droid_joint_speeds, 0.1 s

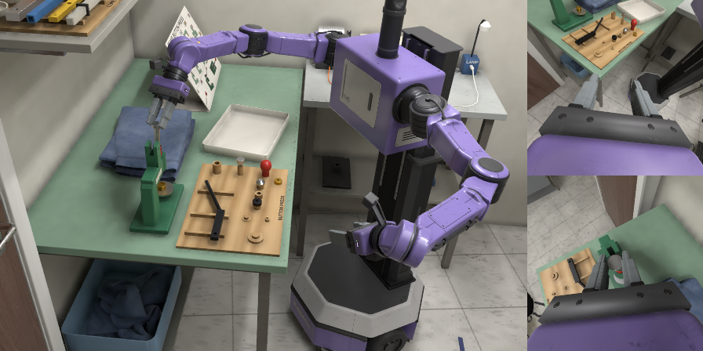R joints 98 21 95 57 78 64 -23, 744 -54 266, 55 46 -69, 65 -76 2, 27. L joints 75 83 110 66 100 127 -141, 461 480 205, 8 -85 -52, -100 -7 -5, 57. Torso joints 686. Base. Camera 1045 1252 1027, -35 -74 -58, -91 42 3

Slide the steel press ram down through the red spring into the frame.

[-0.01, 0.00, 0.00, -0.01, 0.00, -0.01, -0.01, 0.99, 0.00, 0.01, 0.00, 0.02, 0.01, -0.01, 0.01, 0.39, 0.000, 0.000, 0.000, 0.00]
